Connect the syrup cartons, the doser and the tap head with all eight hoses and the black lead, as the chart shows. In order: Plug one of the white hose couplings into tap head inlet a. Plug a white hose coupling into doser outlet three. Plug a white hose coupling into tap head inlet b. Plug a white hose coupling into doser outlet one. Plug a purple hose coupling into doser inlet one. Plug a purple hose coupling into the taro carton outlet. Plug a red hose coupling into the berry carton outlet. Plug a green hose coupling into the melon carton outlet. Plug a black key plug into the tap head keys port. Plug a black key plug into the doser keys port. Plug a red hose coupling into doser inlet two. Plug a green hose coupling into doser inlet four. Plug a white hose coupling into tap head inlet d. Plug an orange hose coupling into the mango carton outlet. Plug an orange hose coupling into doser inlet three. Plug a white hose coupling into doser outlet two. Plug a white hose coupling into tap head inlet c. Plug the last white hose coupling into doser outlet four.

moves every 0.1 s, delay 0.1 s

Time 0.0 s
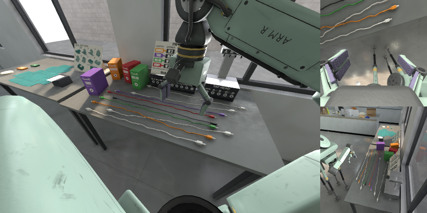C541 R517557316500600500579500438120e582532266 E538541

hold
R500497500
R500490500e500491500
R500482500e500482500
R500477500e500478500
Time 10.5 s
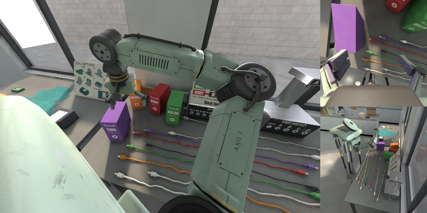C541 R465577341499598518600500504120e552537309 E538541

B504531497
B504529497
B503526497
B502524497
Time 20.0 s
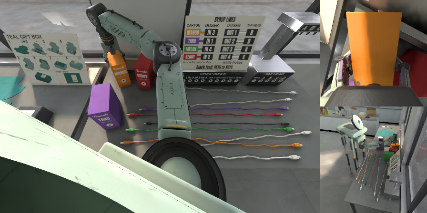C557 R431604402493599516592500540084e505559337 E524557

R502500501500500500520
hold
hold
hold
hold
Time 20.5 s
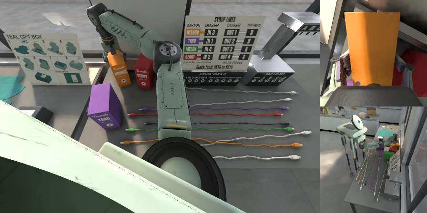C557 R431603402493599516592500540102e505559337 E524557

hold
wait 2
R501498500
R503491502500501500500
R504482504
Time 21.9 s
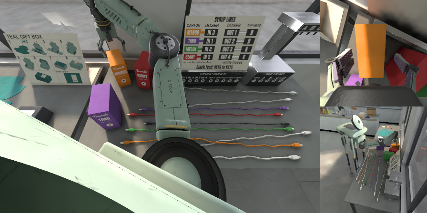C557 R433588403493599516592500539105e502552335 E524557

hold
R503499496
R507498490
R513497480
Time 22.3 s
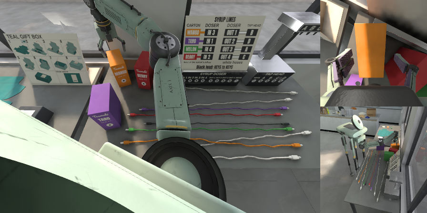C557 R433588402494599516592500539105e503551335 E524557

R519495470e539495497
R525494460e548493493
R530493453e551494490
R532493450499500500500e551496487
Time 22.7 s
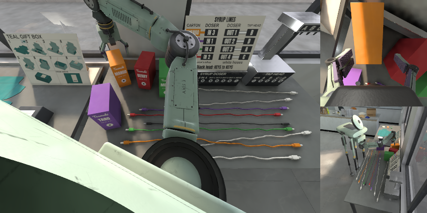C557 R441586390493598517592499539105e519550334 E524557

R531493452e545496485
R529494455e538496485
R525495461e532497486
R520496468
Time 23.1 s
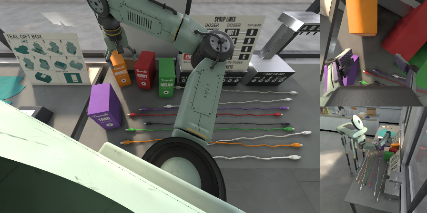C557 R454583369493598518592499539105e540548327 E524557

R515497476
R510498484
R506498490499500500500
hold
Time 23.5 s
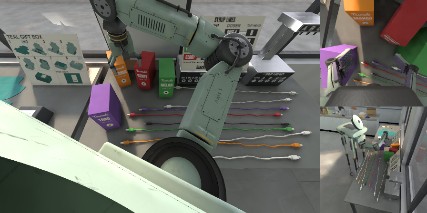C557 R462582357493598517592500539105e549548323 E524557

R501500499
hold
R500500500
hold
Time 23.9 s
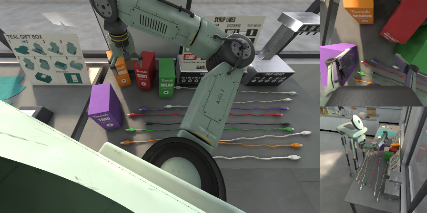C557 R462582357493598516592500539105e549548322 E524557

B501498500
B503493500
B505488500
B507483500
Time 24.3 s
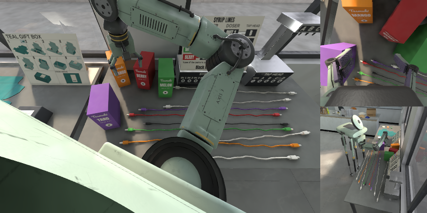C557 R462582356493598516592500539105e549548323 E524557

B509479501
B511475501
B512471500
B514467500
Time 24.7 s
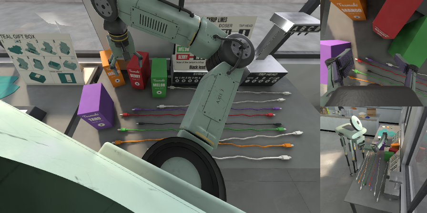C557 R462582356493598516592500539105e548548323 E524557

B515465500
B516462500
B517460500
B517459501
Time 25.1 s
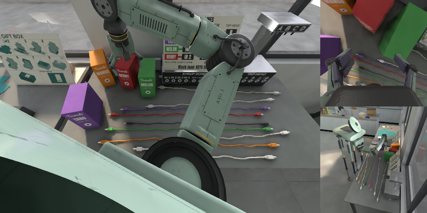C557 R462582356493598516592500539105e547548323 E524557

B518458501
B518457501
B518458500
B518459500
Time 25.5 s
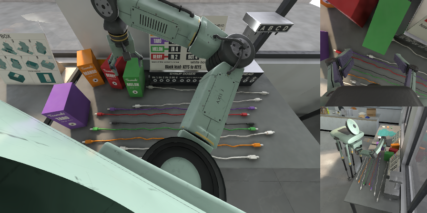C557 R462582356493598516592500539105e547548323 E524557

B517460500
B516461500
B515465500
B514468501
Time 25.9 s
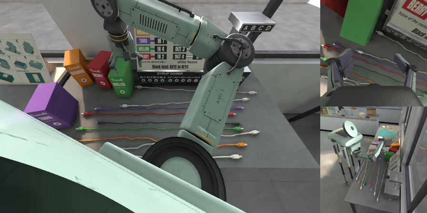C557 R462582357493598516592500539105e549548323 E524557

B513471501
B510475500
B509479500
B507483500
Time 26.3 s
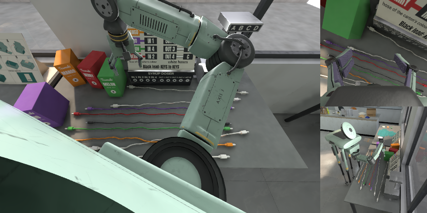C557 R462582357493598516592500539105e549548323 E524557

B505488500
B503493500
hold
hold
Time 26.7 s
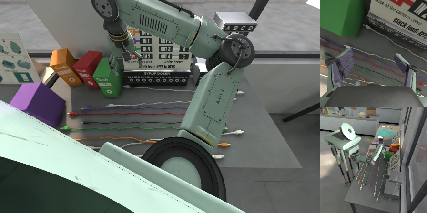C557 R462582357493598516592500539105e549548323 E524557

hold
hold
R501500500500500500460
R506501500500502500460
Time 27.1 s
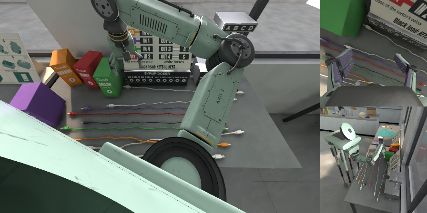C557 R462582356493598516592500539105e549548323 E524557

R513503500500505500460
R525506500500509500460
R537508500500512500460
R549511500500517500460e536506475
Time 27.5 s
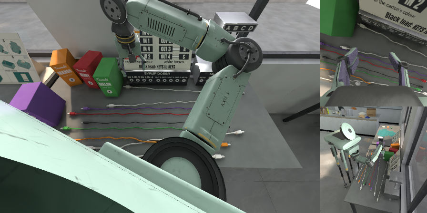C557 R470584356495598517596500529077e554549320 E524557

R556513500500520500460e540507469
R561514500501523500461e540509465
R561514500501525500500e535508464
R561514501500525500500e531506463
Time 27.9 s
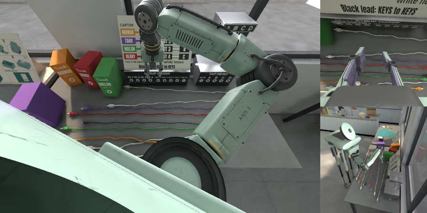C557 R496590356500598519600501497041e571553307 E524557

R560514501500525499500
R562515501500526499500
R561514501500525500500
R562514501500525500500e518507466
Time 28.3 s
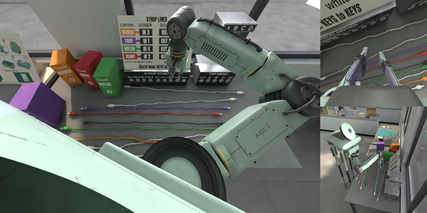C557 R523596357507598518591501460024e584556291 E524557

R561514501500525499500e514504469
R560514502500525499500e511506474
R561515502500526499500e509506477
R561514503501526499500e507505480
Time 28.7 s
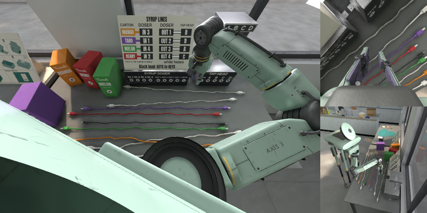C557 R553603357514598513565501424024e592561274 E524557

R561514503501525498500e505505485
R562514503500525499500e504505488
R561515504500525499500e503506492
R561515504500525499500e501505498
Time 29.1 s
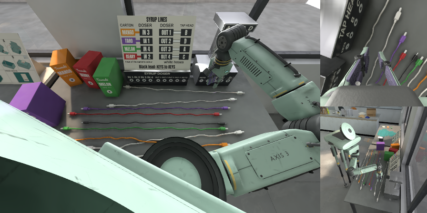C557 R577609358518598508536501407024e593563269 E524557

R562515505500524499500e500506503
R560515506501520498500e500508504
R559515507501517498500e499508508
R554514507500513499500e497505512
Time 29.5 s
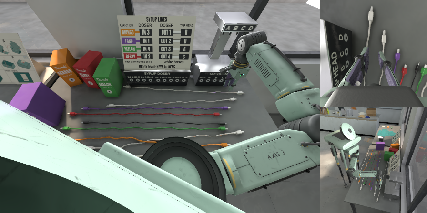C557 R608617360521598500500500400024e593567271 E524557

R546512508500508499500
R537510509501504499500
R528508509501501499500
R519506507
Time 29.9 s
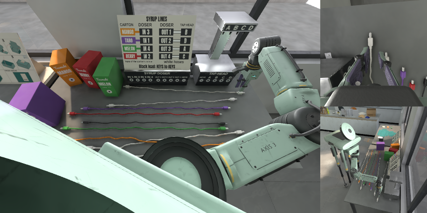C557 R624621363520598498491500400024e592568275 E524557

R510504506
hold
R500500502
hold
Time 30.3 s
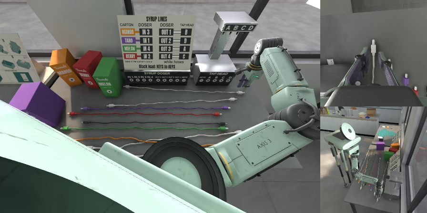C557 R628622365521598498491500400024e591570279 E524557

hold
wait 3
R500504501
R500509501
R500512501500499500500
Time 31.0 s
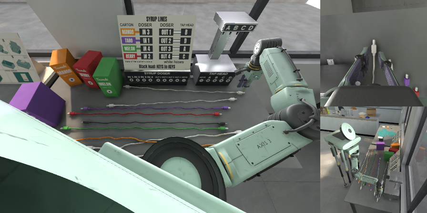C557 R628623365521598499492500400024e591570279 E524557

R500512500
R500512500e501503499
R500511500
R500509500
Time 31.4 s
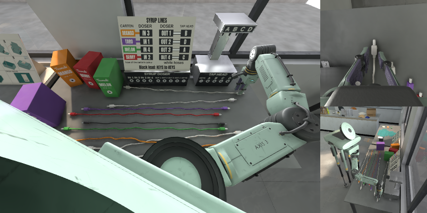C557 R628631365521598499492500400024e591575279 E524557

R500509500
R500506501
R500504500
hold
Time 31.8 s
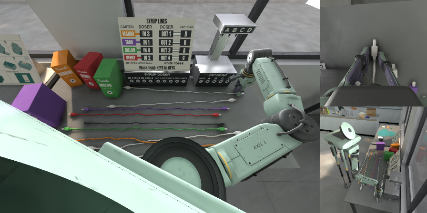C557 R628634365521598499492500400024e591576279 E524557

hold
hold
R500497500500500500484
hold
hold
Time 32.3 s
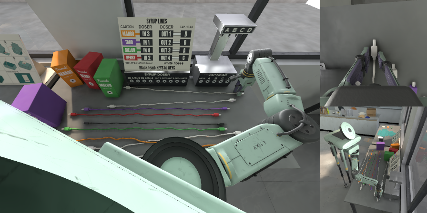C557 R628634365521598499492500400020e592576278 E524557

hold
hold
hold
hold
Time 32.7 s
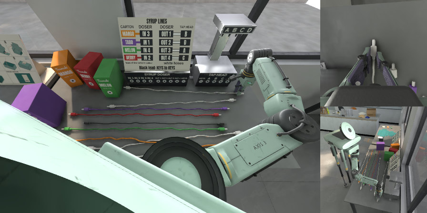C557 R628634365521598499492500400015e592576278 E524557

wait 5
R500502501
R499503501
hold
hold
R500496498
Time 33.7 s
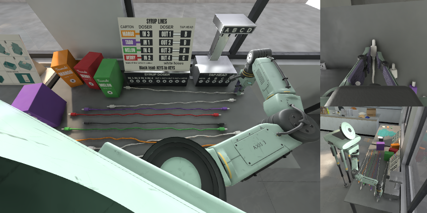C557 R628634365522598499492500400015e592576279 E524557

R500487495
R503474490500499500500
R505463486500498500500
R508453481500495500500e504475483
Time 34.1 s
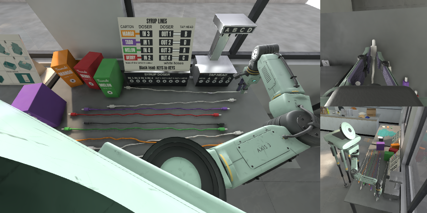C557 R629626362522598499494501400015e592574276 E524557

R511445478499491500500e503470480
R514441475499486500500e502470479
R516443475500482501500e500472479
R517445476500480501500
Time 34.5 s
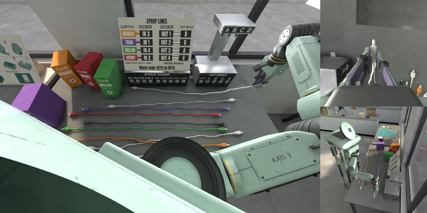C557 R634602352522598503511501401015e594562267 E524557

R516445477500478500500
R511451480499477499500
R505459483499477499500
R497470488500477500500e498486488
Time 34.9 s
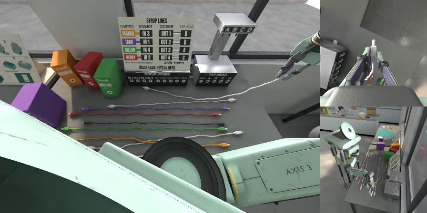C557 R639577342519598511547500412015e593551259 E524557

R488481492500477500500
R477494498500477500500
R468507505500478500500
R460521511499478501500e505514491
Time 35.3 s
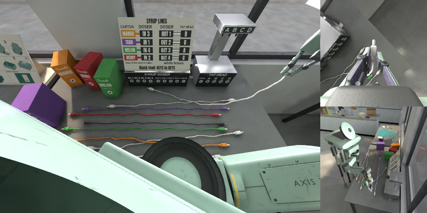C557 R630574341515597517575500433015e593551253 E524557

R454531515499477501500e505518494
R451537518500477501500e505522497
R452539519500477501500
R454540520500478501500
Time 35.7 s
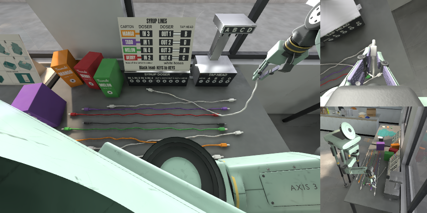C557 R612586347510598520591500459015e595557251 E524557

R454541521500478501500
R456542521500481501500e502523513
R458542521500484500500e500520516
R462539520500488500500e500520516
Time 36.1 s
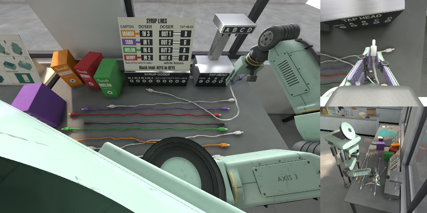C557 R592605356503598521599500489015e596568255 E524557

R471534518500493501500e499518515
R478529515501496501500
R485525513
R493517510500500500500
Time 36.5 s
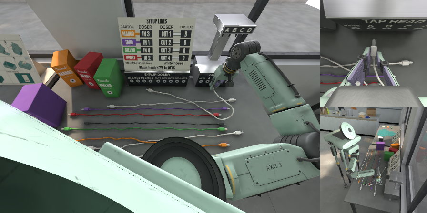C557 R579621364500598522600500499015e595578264 E524557

R497510506
hold
R500501501
hold
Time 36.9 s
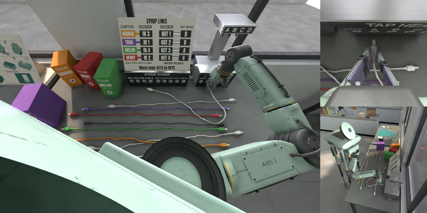C557 R579623366500598522600500499015e595579265 E524557

hold
hold
hold
hold
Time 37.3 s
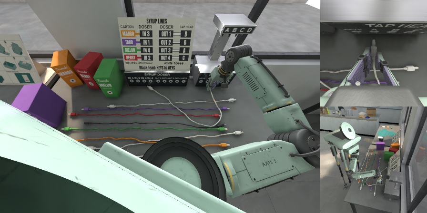C557 R579623366500598522600500499015e595579265 E524557

hold
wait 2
R501500502500499500500
R501500504
R500500506
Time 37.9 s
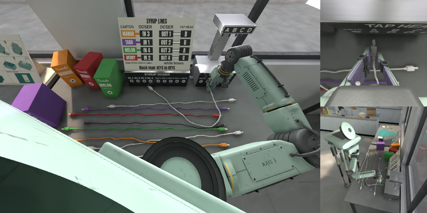C557 R579623367500598522600500500015e595579266 E524557

R500500506
R500500506
R500500505
R500500505
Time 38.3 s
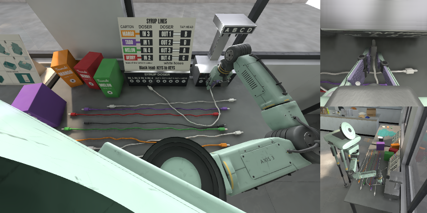C557 R579623369500598522600500500015e594579268 E524557

R501500506
R500500506
R500499505
R500499505
